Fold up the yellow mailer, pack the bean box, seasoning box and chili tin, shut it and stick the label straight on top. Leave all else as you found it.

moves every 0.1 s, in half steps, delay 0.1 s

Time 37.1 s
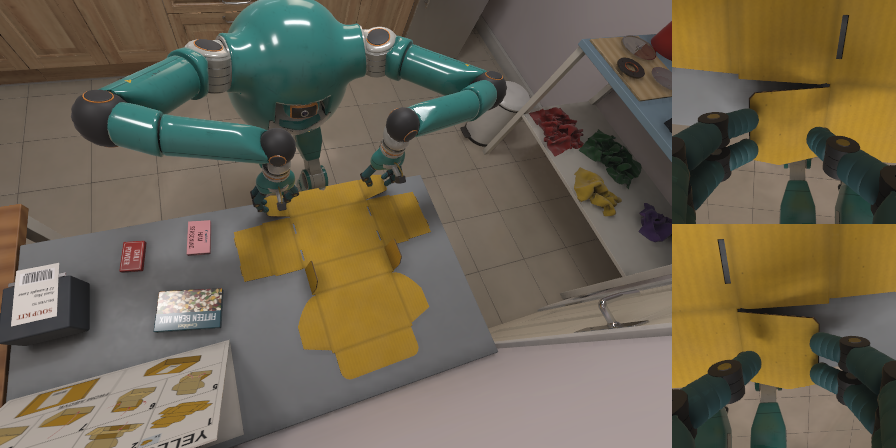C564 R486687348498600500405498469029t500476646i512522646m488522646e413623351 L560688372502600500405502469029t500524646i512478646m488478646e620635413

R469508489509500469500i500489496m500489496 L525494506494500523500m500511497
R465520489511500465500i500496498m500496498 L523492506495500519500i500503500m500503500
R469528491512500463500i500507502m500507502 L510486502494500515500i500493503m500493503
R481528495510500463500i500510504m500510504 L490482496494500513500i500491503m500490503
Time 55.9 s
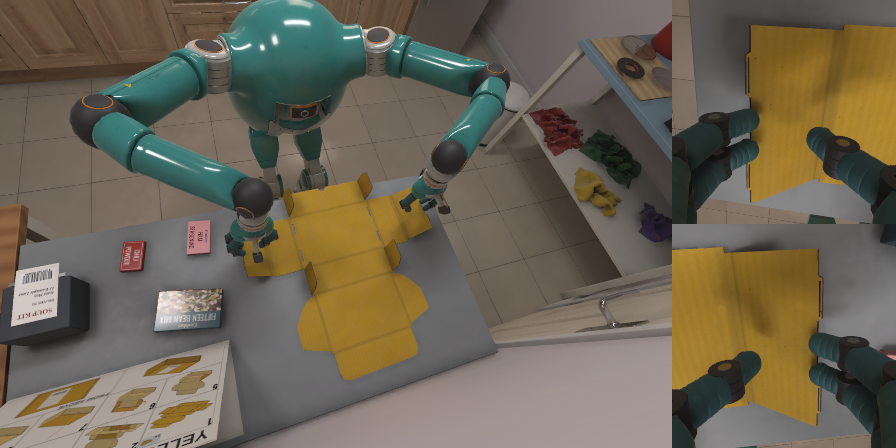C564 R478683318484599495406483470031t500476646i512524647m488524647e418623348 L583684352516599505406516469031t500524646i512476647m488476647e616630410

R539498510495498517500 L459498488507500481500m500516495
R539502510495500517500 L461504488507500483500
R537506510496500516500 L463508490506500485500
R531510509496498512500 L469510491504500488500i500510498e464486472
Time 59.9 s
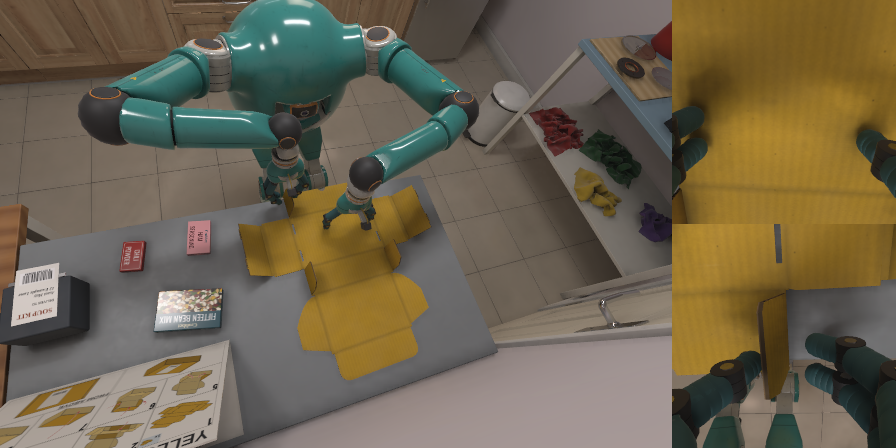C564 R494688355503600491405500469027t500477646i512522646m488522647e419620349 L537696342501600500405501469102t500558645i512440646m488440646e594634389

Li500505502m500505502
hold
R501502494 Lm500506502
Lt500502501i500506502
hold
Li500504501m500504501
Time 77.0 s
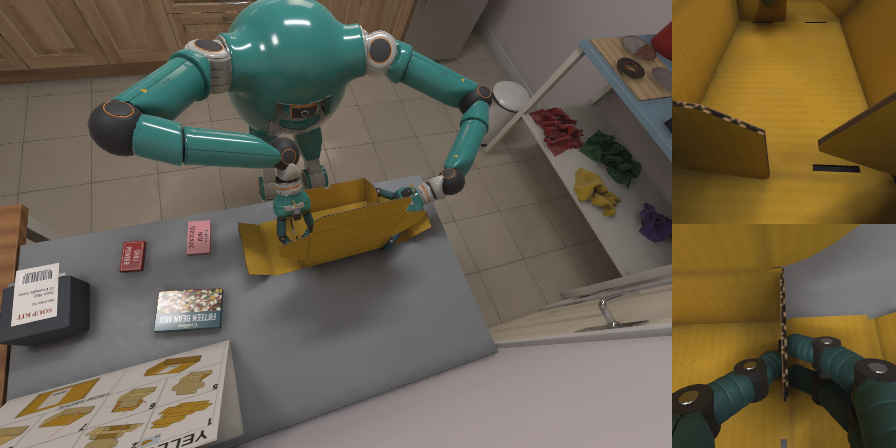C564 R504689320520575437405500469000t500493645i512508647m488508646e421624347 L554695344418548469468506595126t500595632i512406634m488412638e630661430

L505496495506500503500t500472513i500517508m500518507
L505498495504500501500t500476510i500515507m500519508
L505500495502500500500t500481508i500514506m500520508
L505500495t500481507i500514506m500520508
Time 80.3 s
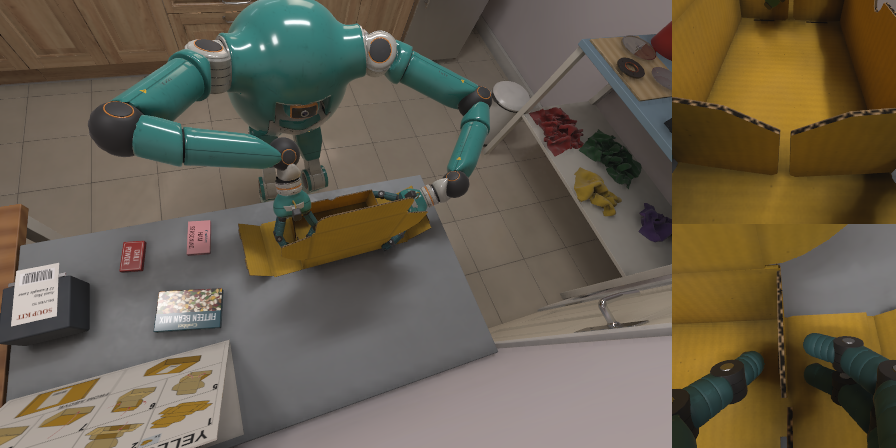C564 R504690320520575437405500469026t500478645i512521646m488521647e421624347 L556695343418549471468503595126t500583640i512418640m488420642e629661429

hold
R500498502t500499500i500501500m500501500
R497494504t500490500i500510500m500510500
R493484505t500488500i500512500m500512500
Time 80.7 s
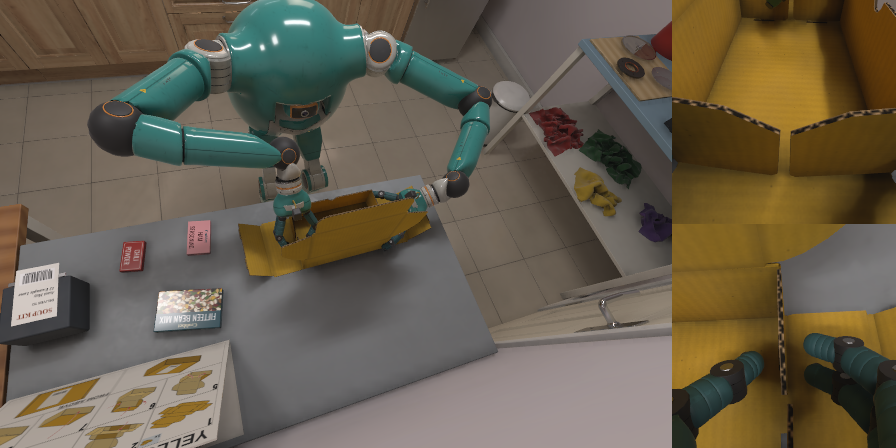C564 R504688321520575437405500469035t500473645i512525647m488526647e421624347 L556695343418549471468503595126t500583640i512418640m488420642e629661429

R487462508506498499500 Lt500481507i500514505m500523507
R480440509513496496500
R468434509526492492500
R455438505536488487500
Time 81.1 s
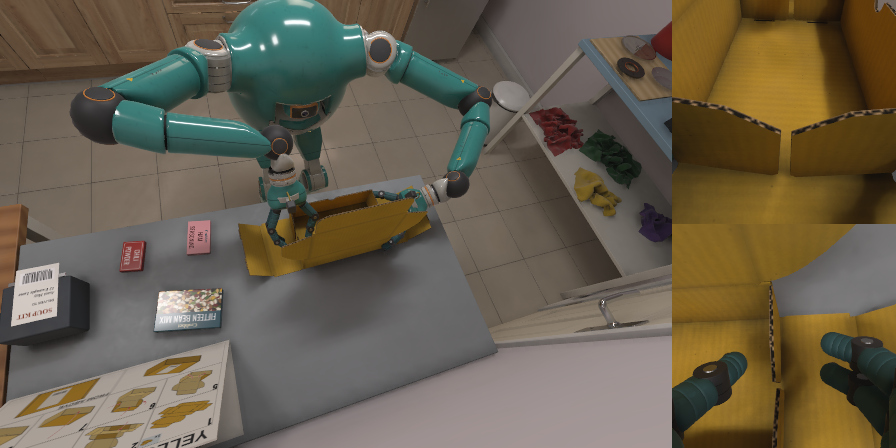C564 R498676323526582450407509466050t500466645i512533646m488533647e411620352 L556695343418549471468503595126t500583640i512419640m488420642e629661429

R445444500545484483500
R440452497550484479500
R435470490547486483500
R428490483538488488500
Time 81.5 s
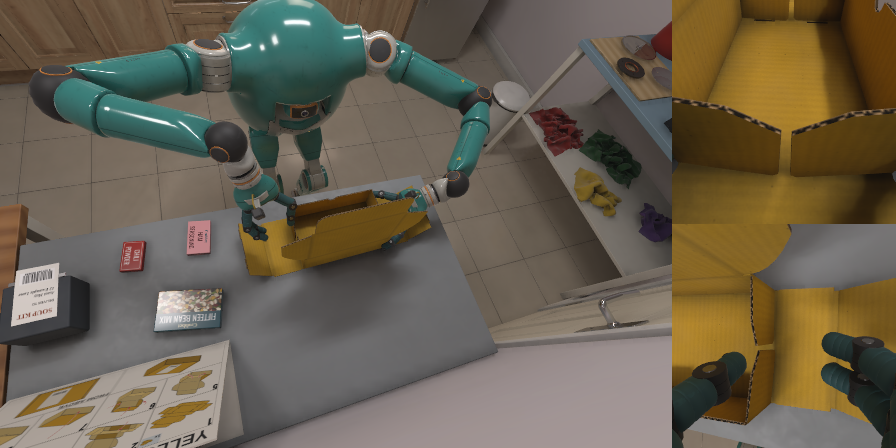C564 R487668323540589480412531463050t500466645i512533646m488533647e394622362 L556695343418549471468503595126t500583640i512419640m488420642e629661429

R425510474530492492500e466516523
R424528468523496495500e475512518
R438542472516498499500
R456548481510500500500
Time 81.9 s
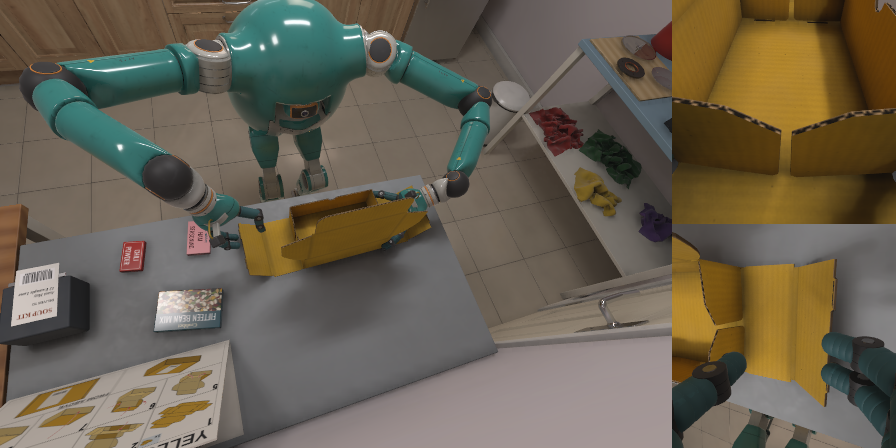C564 R471673317545589498416541466050t500466645i512533646m488533647e388626366 L556695343418549471468503595126t500583640i512419640m488420642e629661429

R477542490506500501500
R492534497
R502542500500500500500
R506556503501500496500
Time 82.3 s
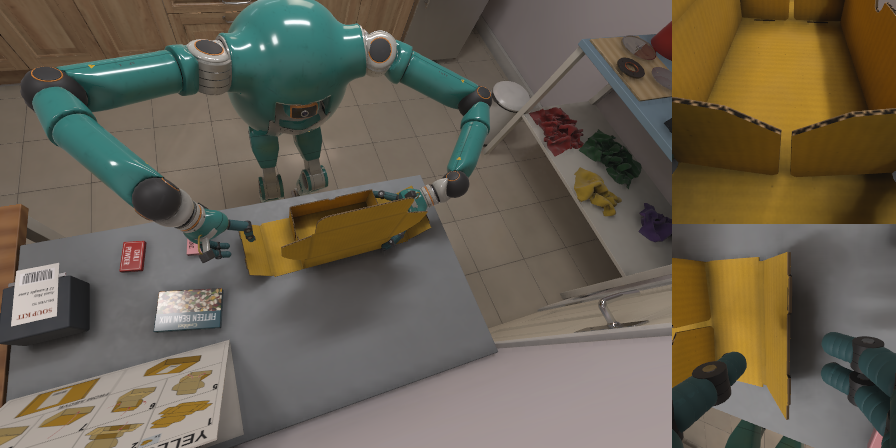C564 R469684316545589501416543467050t500466645i512533646m488533647e387628366 L556695343418549471468503595126t500583640i512419640m488420642e629661429

R508552503504498486500
R510536504508496477500
R515518506509496471500
R525504510509496467500
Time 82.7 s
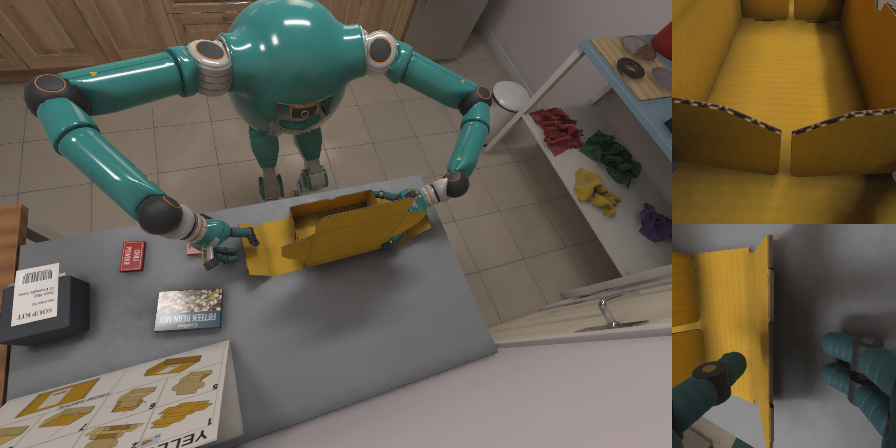C564 R472690317560580508426559468050t500466645i512533646m488533647e385632366 L556695343418549471468503595126t500583640i512419640m488420642e629661429

R531496509509496467500 Lt500482507m500523507
R533490509507496471500
R533474511499498482500
R532454513491500491500
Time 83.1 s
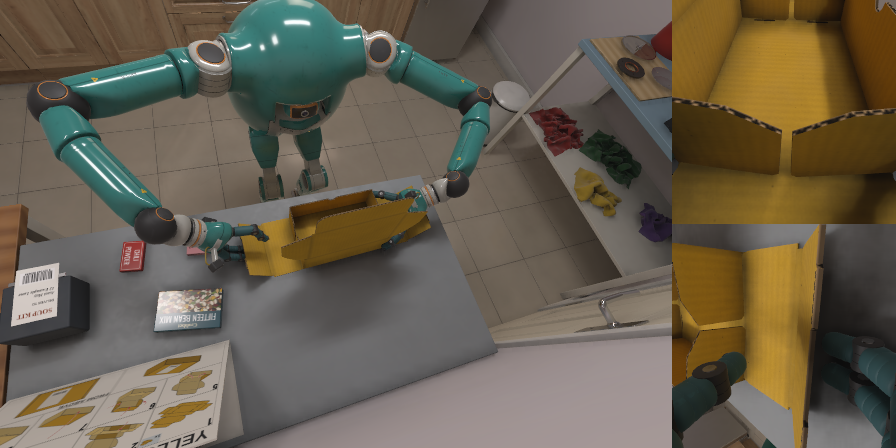C564 R480686320573567511438572468050t500466645i512533646m488533647e385635366 L556695343418549471468503595126t500584639i512420641m488421642e629661429

R536442516486500498500
R544442519485502504500
R552446520485502504500e513474496
R559452521485502504500i500498500 L500502500
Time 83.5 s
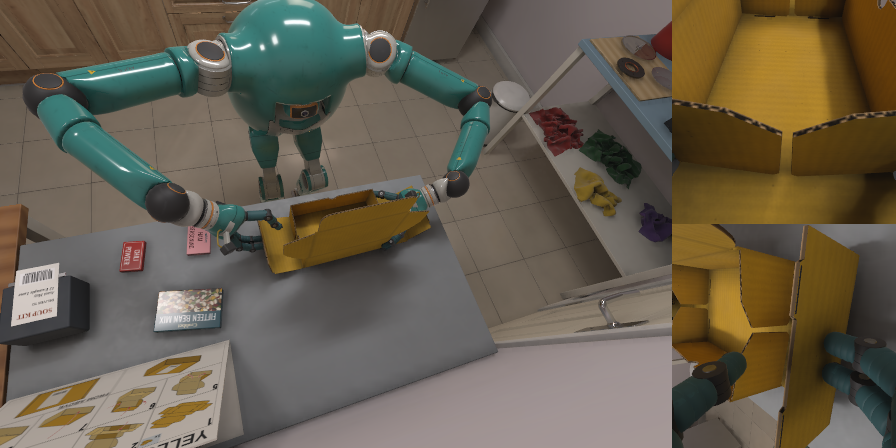C564 R488675323572569503437567461051t500466645i512534647m488535647e386630366 L556695343418549471468503595126t500584639i512420641m488421642e629661429

R567462523485502504500m500497500
R573472525485502504500i500499500
R575484526486502502500m500495500
R567494523490502500500
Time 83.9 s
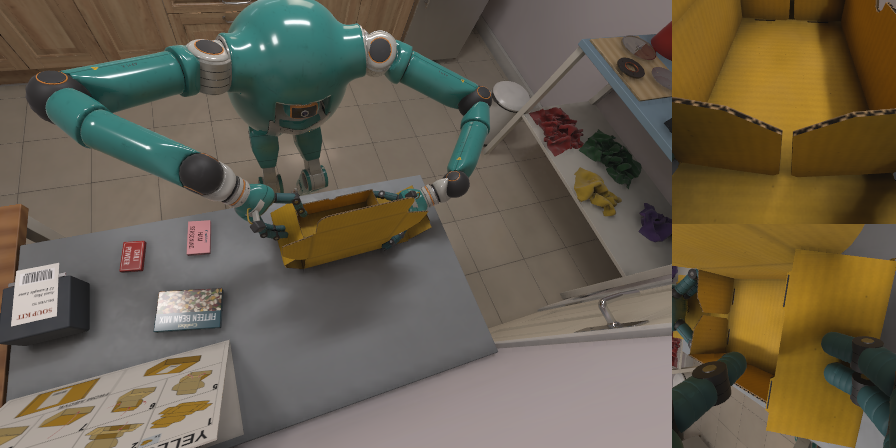C564 R503668329570571494434561455050t500466645i512533647m488534647e393626361 L556695343418549471468503595126t500584639i512420641m488421642e629661430

R525498508494502499500
R475498492496500497500
R439496476497498495500
R424496468499498494500
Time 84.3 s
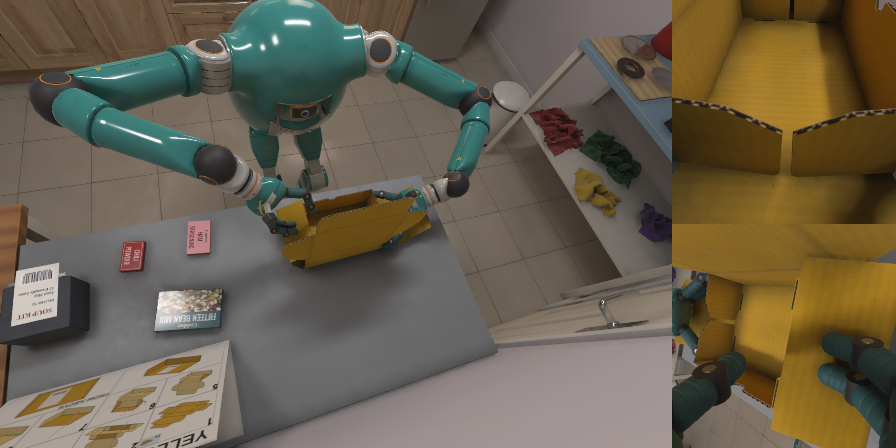C564 R498667326571569491436560453048t500466645i512533647m488531647e390627363 L556695343418549471468503595126t500584639i512420641m488421642e629661430

R421498459497498493500m500501500
R422502455497498493500m500502500
R421506459497498493500
R420512465497496493500
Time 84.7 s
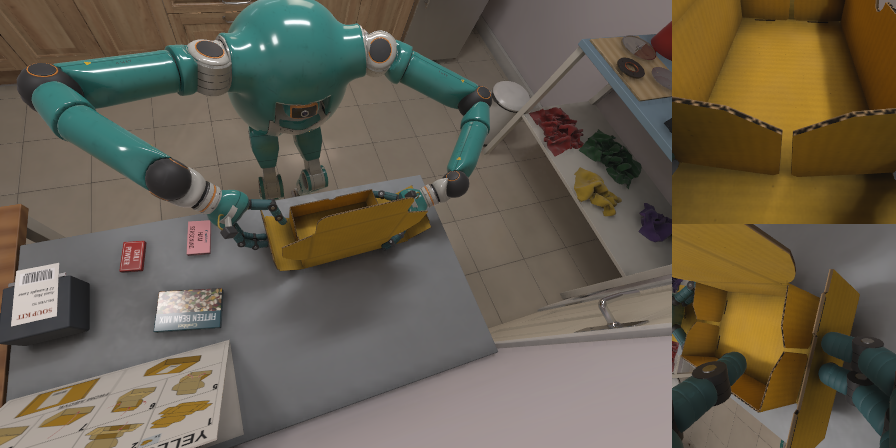C564 R483668318575566491439562451049t500466645i512533647m488532647e381630371 L556695343418549471468503595126t500584639i512420641m488421642e629661430

R431526475497498495500m500501500
R450540482497498495500
R473546492 L500500500
R494546499498500500500
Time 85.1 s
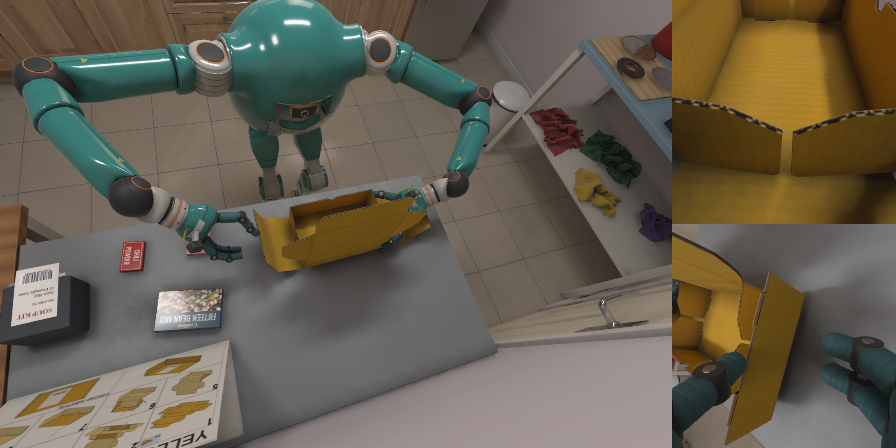C564 R472675314577563491442563448049t500466645i512533647m488533647e378632375 L556695343418549471468503595126t500584639i512420641m488421642e629661430

R523544508
R545538513e516500478 Lt500482507i500512505m500524507
R550518514
R552496516499502504500
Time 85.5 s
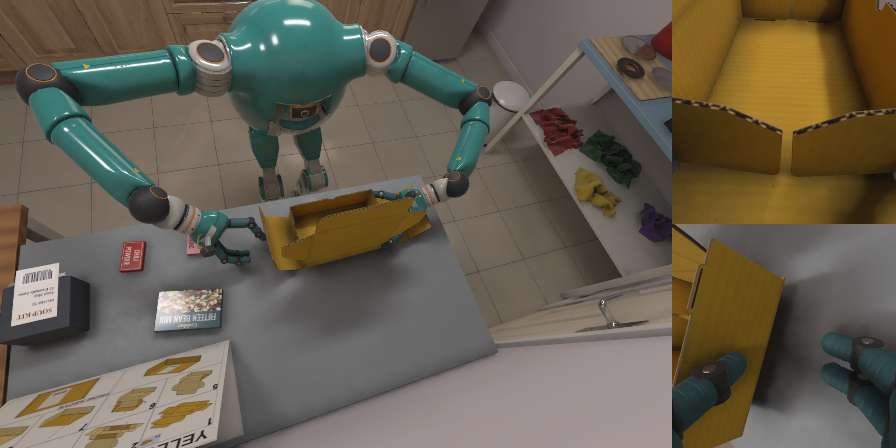C564 R481682316577563490442563448049t500466645i512533647m488533647e380632372 L556695343418549471468503595126t500584639i512420641m488421642e629661429

R552486518
R552480516497502504500
R550486514497502504500t500499501
R548490514499502504500
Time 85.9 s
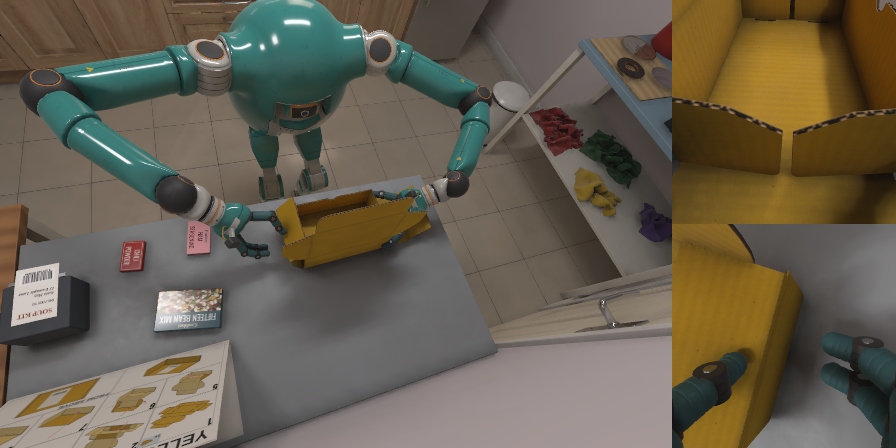C564 R491679320575565489439560448049t500466645i512533647m488533647e384631367 L556695343418549471468503595126t500584639i512420641m488421642e629661430

R546494515499504506500
R546500515496506510500e532480477
R544508517494508515500
R540510518491510519500
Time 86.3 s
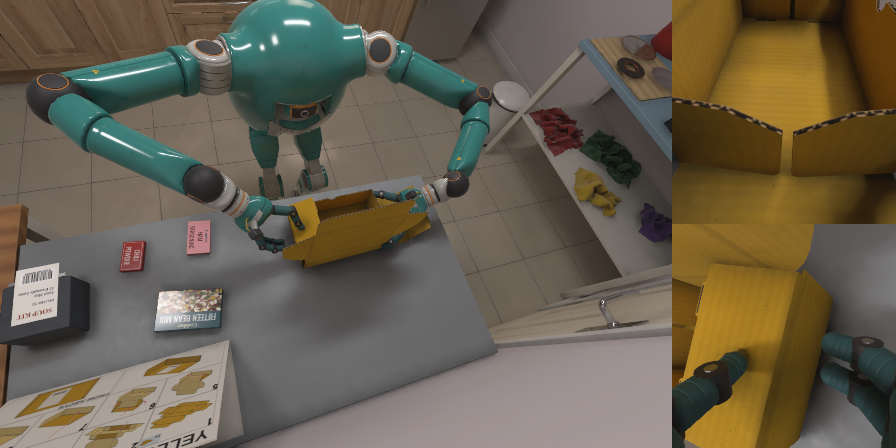C564 R501679323569570484433554449049t500466646i512533647m488533647e391627362 L556695343418549471468503595126t500584639i512420641m488421642e630661430

R526512514491510519500
R513514508489510517500
R509514507490510515500
R509514507492510513500
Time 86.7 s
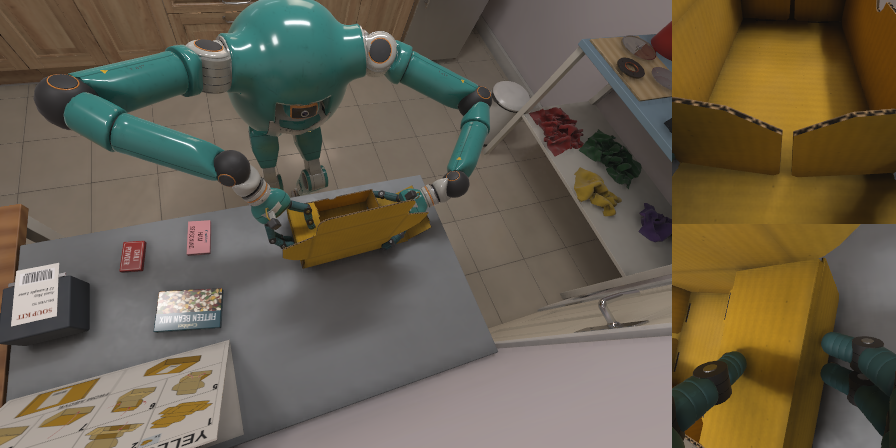C564 R504681326559576473423542451050t500466646i512533647m488533647e398624358 L556695343418549471468503595126t500584639i512420641m488421642e630661430

R505516507492508513500
R501516506492508515500
R499516506492510515500t500500499
R499514504492510513500
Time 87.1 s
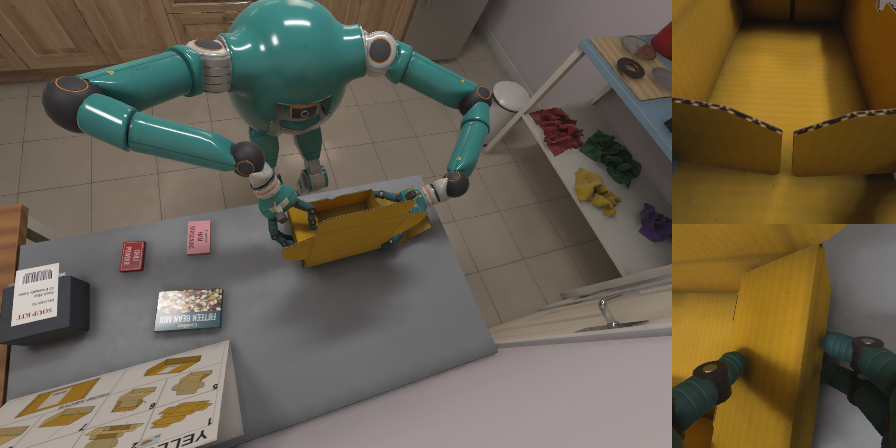C564 R505685327548580463416529455050t500466645i512533647m488533647e403622356 L556695343418549471468503595126t500584639i512420641m488421642e630661430

R500510502495506509500
Re509492497
hold
Rt500500501
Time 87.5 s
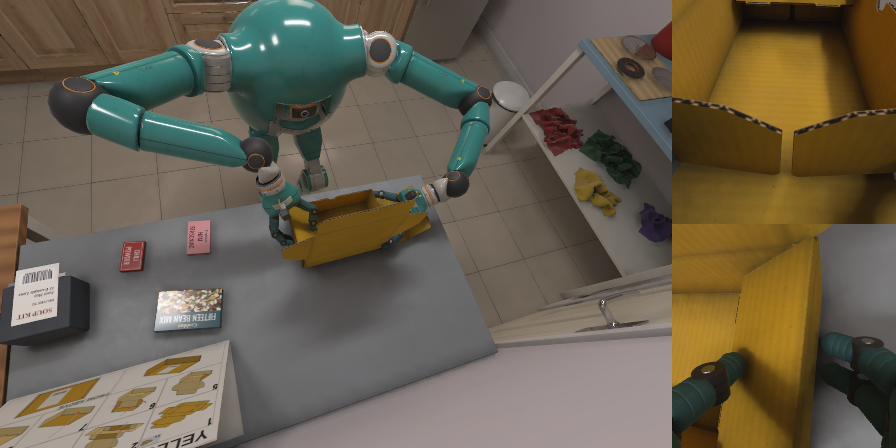C564 R505685327545580461414526456050t500466645i512533647m488533647e406621355 L556695343418549471468503595126t500584639i512420641m488421642e629661430

R498504502500500502500t500499501i500496500m500496500
R499510508497504508500i500495500m500495500
R498518514494510515500i500495500m500495500
R498520512494510515500i500495500m500495500
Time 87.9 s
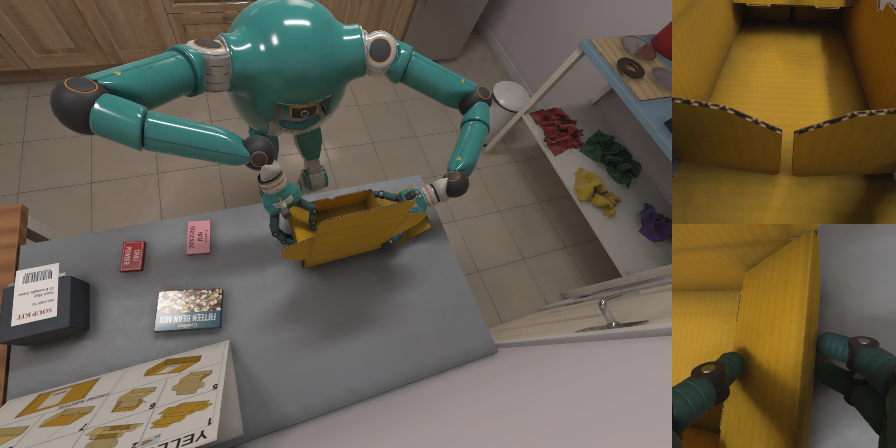C564 R504688329538582456411519459047t500464646i512528647m488528647e409620353 L556695343418549471468503595126t500584639i512420641m488421643e629661430

R499520506496508514500i500495500m500495500
R498518502498508512500i500495500m500495500
R498514502498508512500i500495500m500495500
R496512501496508512500i500495500m500495500
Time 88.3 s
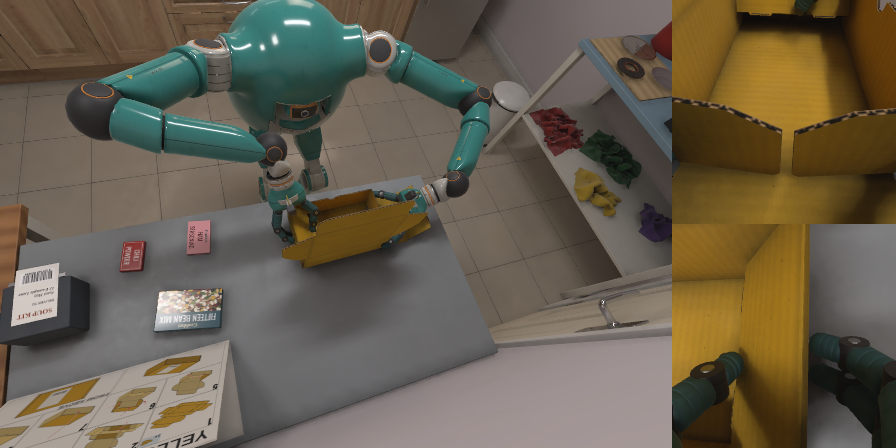C564 R504690329528583452407511464041t500464646i512523647m488523647e415619351 L556695343418549471468503595126t500584639i512420641m488421643e629661429

R496512499496508512500i500495500m500495500
R496512497498506512500i500495500m500495500
R496510497498504510500i500495500m500495500
R496508497499506508500i500495500m500495500
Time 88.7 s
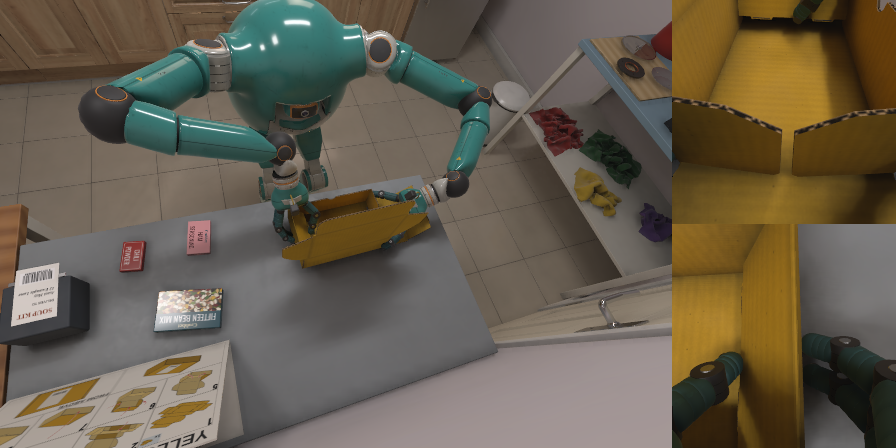C564 R503692329520584449405503468036t500464646i512517647m488517647e421619349 L556695343418549471468503595126t500584639i512420641m488421642e629661429

R496506497499506508500i500495500m500495500
R498504498499504508500i500495500m500499500
R498504500499502506500i500498500m500501500
Rt500511498i500493497m500492497e508492501
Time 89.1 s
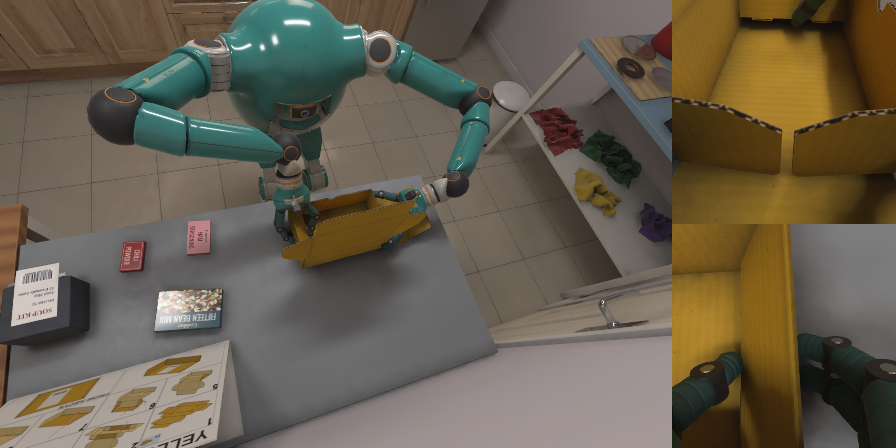C564 R503693329515584448404499470034t500464646i512514647m488515647e424618349 L556695343418549471468503595126t500584639i512420641m488421643e629661429

Rt500522494i500486493m500484493
Rt500530490i500480490m500479490
Rm500481492
Rt500526491i500481492m500481492
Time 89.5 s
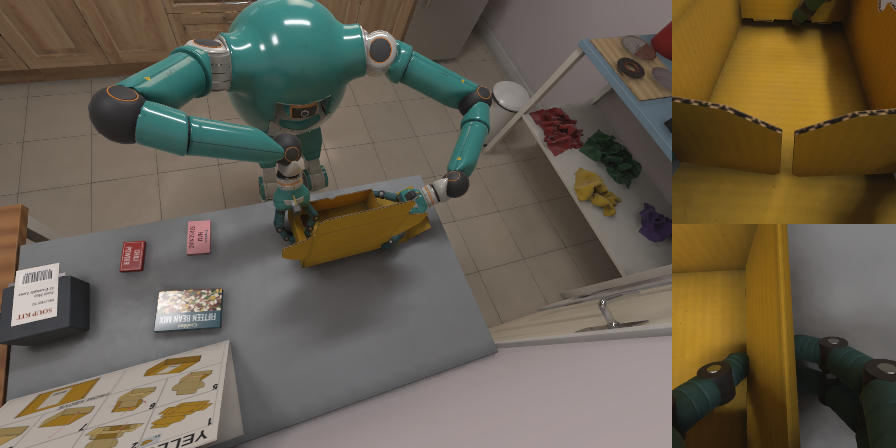C564 R502693329514584448404498471020t500472644i512510644m488510644e424617349 L556695343418549471469503595126t500585639i512420641m488421643e629661429

R502498500
Rt500523492i500482493
Rm500483493
hold
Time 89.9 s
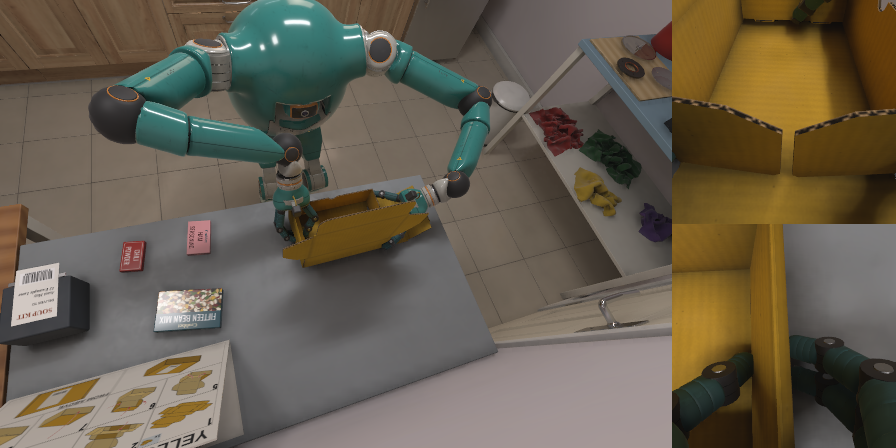C564 R502693329514584448404498471018t500473644i512508645m488508645e424617349 L556695343418549471468503595126t500585639i512420641m488421643e629661429

Lt500482507i500510504m500523507
Rt500519494i500486494m500486494 L498500500t500492504i500505502m500511504
Rt500516495i500488495m500488495 L498498500t500501500i500499500m500499500
Rt500514496i500489496m500490496 L500496500t500502499i500498499m500498499
Rt500513496i500490496m500491496 Lt500502498i500497498m500497498
